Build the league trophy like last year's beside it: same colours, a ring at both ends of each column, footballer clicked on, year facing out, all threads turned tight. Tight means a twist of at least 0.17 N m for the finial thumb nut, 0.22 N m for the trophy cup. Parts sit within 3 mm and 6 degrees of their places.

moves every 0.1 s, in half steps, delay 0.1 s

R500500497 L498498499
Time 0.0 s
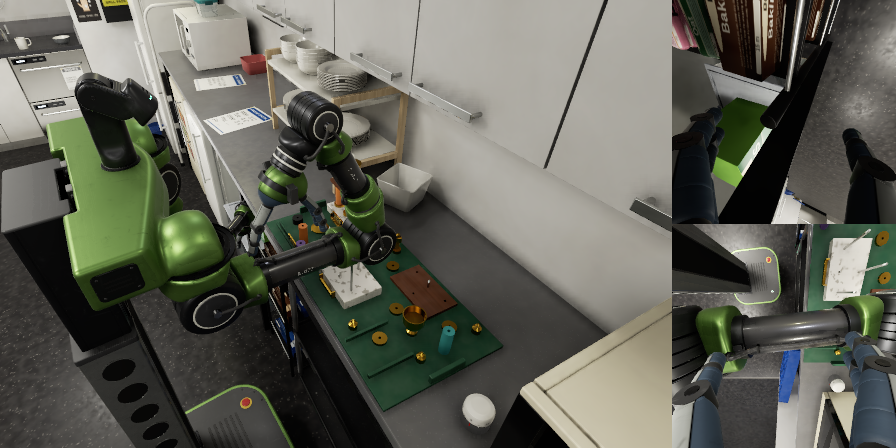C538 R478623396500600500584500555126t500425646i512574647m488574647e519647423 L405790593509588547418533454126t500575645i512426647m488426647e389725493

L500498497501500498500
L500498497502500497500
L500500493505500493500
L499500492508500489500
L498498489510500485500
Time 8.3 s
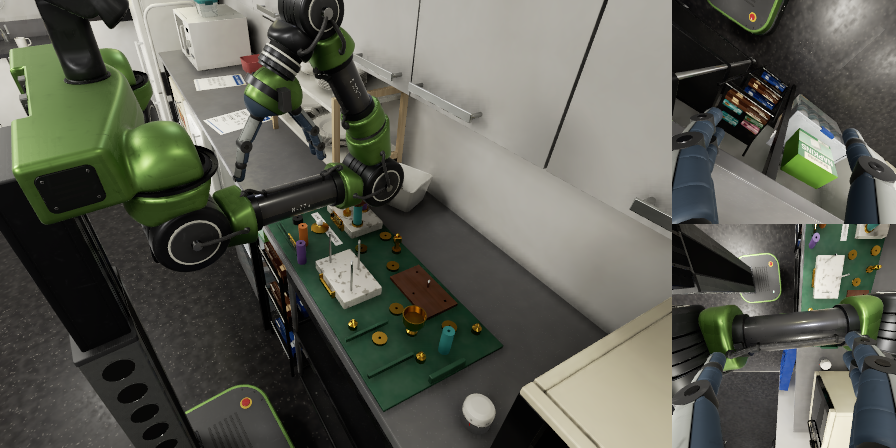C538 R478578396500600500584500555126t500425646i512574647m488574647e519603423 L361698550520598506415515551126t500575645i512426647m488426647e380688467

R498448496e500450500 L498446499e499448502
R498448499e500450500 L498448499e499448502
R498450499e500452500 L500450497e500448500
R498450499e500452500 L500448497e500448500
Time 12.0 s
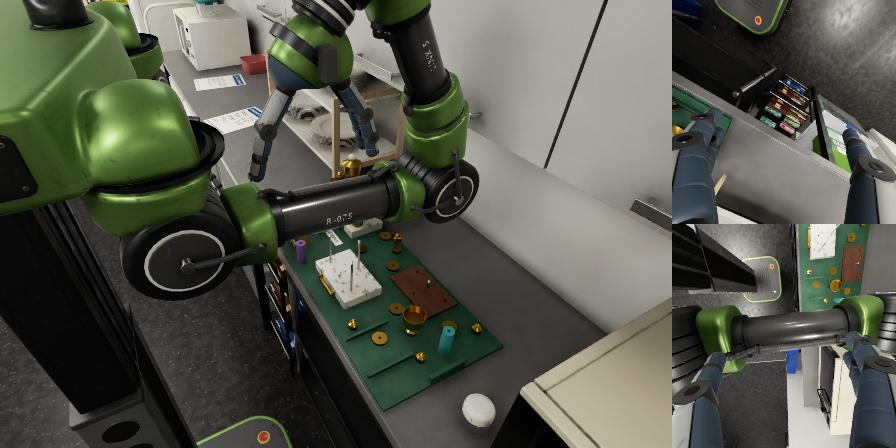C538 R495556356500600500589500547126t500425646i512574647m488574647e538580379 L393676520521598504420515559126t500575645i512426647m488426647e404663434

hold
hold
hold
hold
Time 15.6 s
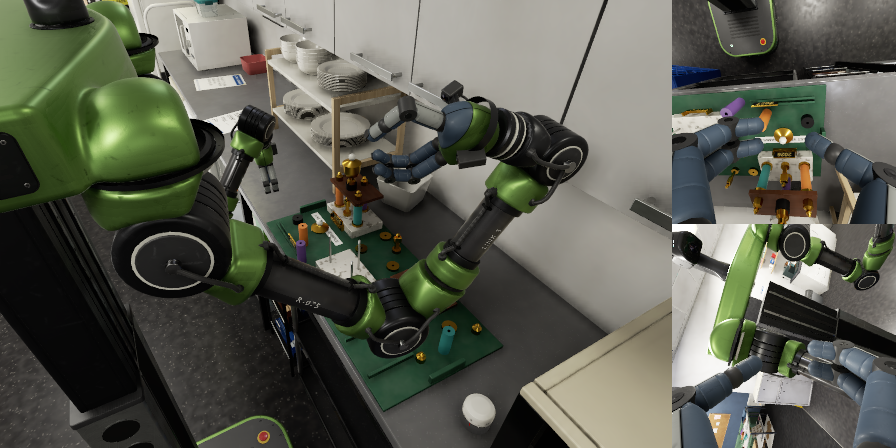C538 R515562363401505513511588547039t500472630i512528632m488528632e519637351 L460660494509600496480506598035t500526629i512474630m488474630e410663438

R519554518517532577500t500503500i500497499m500497499 L633486446502542501500t500489494i500508497m500508497
R521550522514532578500t500505498i500496498m500496498 L631488445503542502500t500501501i500499501m500499501
R525548530511534578500t500511495i500491497m500491497 L631490445503542502500t500502502i500500501m500500501
R529548535506534579500t500502499i500498499m500498499 L630494447503542502500
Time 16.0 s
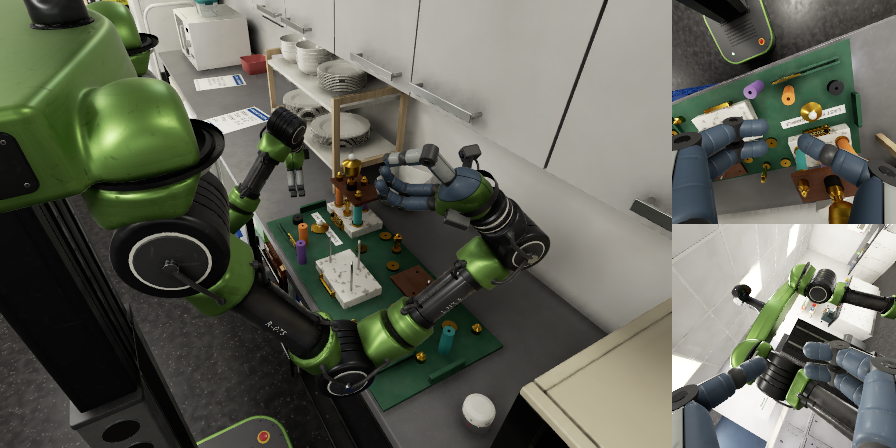C538 R519570367413460529481581555026t500480627i512522629m488522629e497653345 L482658485505600496503504600031t500525629i512476630m488476630e421662442

R536550542501536579500t500497501i500500501m500500501 L631498448503542502500
R540552547497536578500t500494503 L631504448504542501500
R544556553489536578500 L631508448504542501500
R549562556485536577500 L630514447504542501500
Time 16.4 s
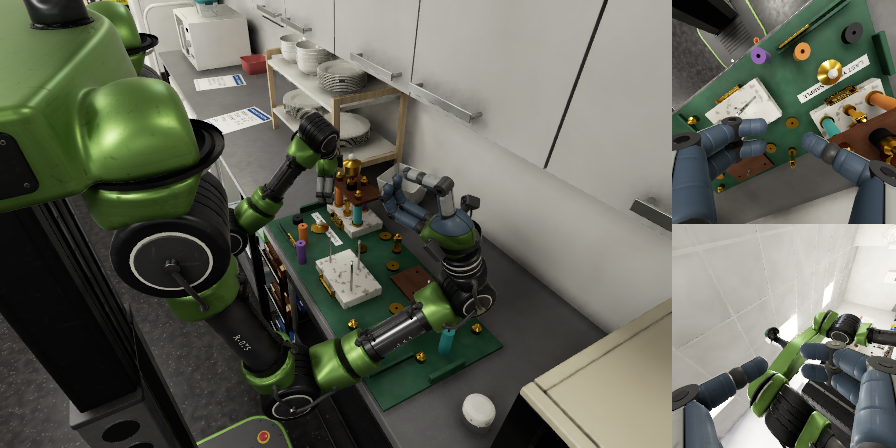C538 R526576375442431543461570559032t500475629i512524630m488524630e474661340 L502658477503600497524502597032t500525629i512476630m488476630e433658442

R551570560476534576500 L630520447504542501500
R553576564470534574500 L627530447506542499500
R554582567464532572500 L625540450504540498500
R552586568459532569500 L619552451504540498500
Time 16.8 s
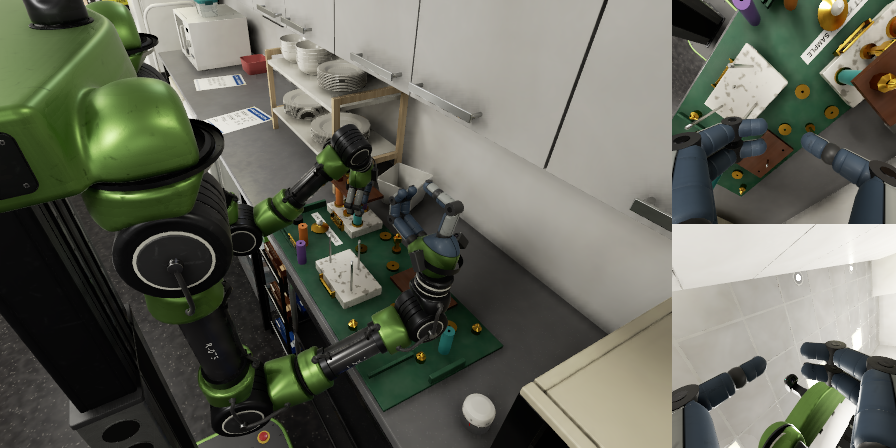C538 R538590387490424564442557558032t500475630i512524630m488524630e455664335 L526664467501600500549500587032t500525629i512476630m488476630e443655440

R552590568453530567500 L610570457504536498500
R552592565448528564500 L598586461504532498500
R553590561445526562500 L577602471504526498500
R548584553443524558500 L555608480501518498500
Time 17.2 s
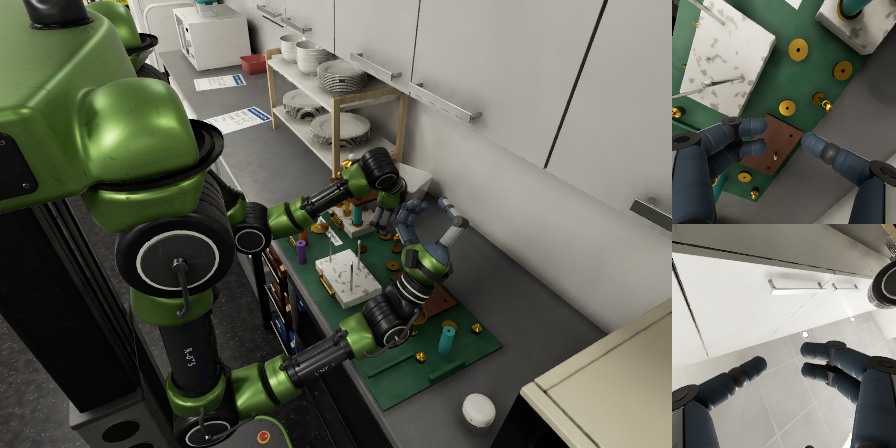C538 R548606398526449582431550553032t500475630i512524630m488524630e444663330 L542678461501600502564498577032t500525629i512476630m488476630e449652438

R536566540452518544500 L530584489501510498500
R522544525467512530500 L512552496
R512528514477506518500 L503524500500502497500
R510520510482504515500 L499512502
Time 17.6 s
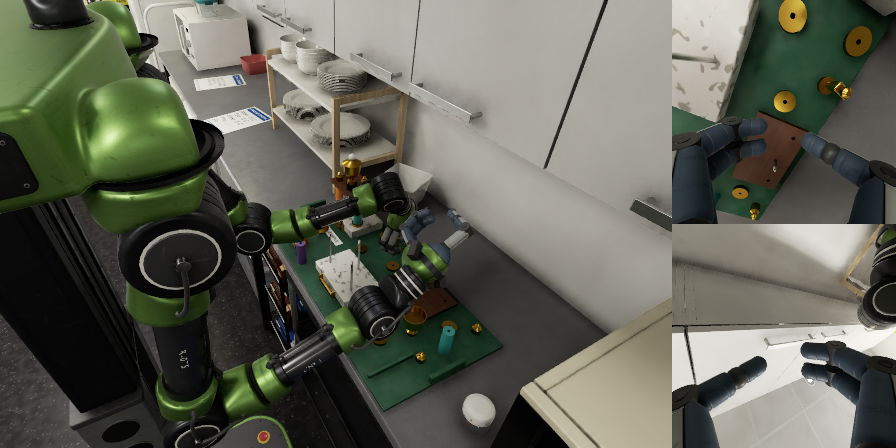C538 R552614403538470587426547548032t500475630i512524630m488524630e442662329 L545687460501600502566498575032t500525629i512476630m488476630e449652437

R509518509484504513500 L499510502
R509518509485506511500 L499510502
R511516505486508512500 L497510500
R513516506486506512500 L497510500
